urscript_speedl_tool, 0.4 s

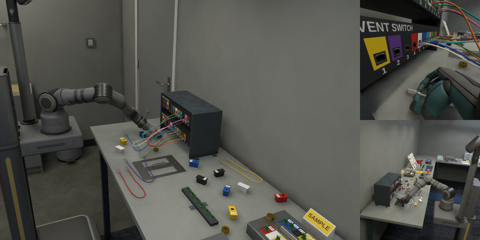R -86 707 1544, 57 73 36, 53 0 -85, 2, tips 15 28 90, 16 47 92, 5 37 53. Base. Camera 706, 2 36 93, 100 -5 0

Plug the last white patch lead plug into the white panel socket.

speedl(in_tool([0.071, 0.024, -0.097, -0.11, 0.11, 0.09]), a=5)
rq_move(255)
set_thumb([0.000, -0.013, 0.010])
set_index([-0.002, 0.013, 0.011])
set_middle([0.000, 0.000, 0.000])
set_base([0.000, 0.000, 0.000])
